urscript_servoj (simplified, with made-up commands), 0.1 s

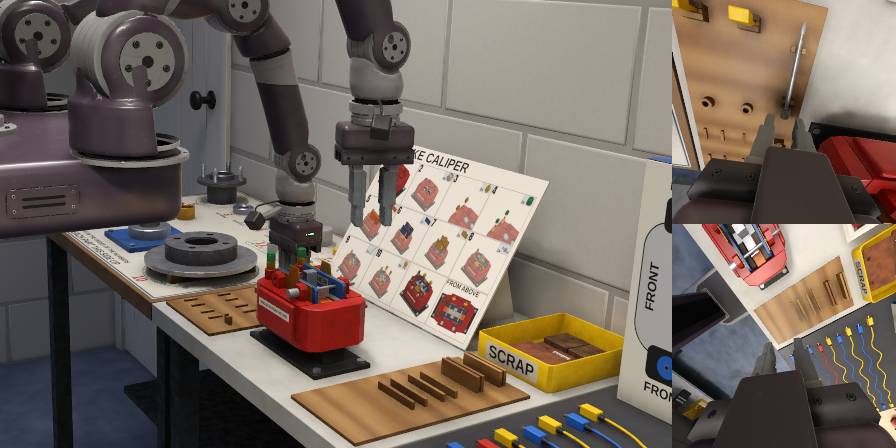R joints 0 15 31 108 0 26 -70, 393 -192 256, 1 0 -100, 94 -34 1, 28. L joints -7 63 23 76 0 18 6, 475 139 44, 0 0 -100, -1 -100 0, 28. Torso joints 850. Base. Camera -314 -1185 557, 53 81 -25, 84 -54 4
right: servoj([0.0086, 0.2551, 0.5374, 1.8872, -0.0048, 0.4512, -1.2250])
right: rq_move(179)
left: servoj([-0.1193, 1.0936, 0.4101, 1.3314, 0.0055, 0.3077, 0.1089])
left: rq_move(180)
set_torso([0.850])
set_base([0.000, 0.000, 0.0000])

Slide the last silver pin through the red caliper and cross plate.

left: servoj([-0.1216, 1.1154, 0.4090, 1.3149, 0.0058, 0.3038, 0.1110])
set_base([0.000, 0.000, -0.0001])
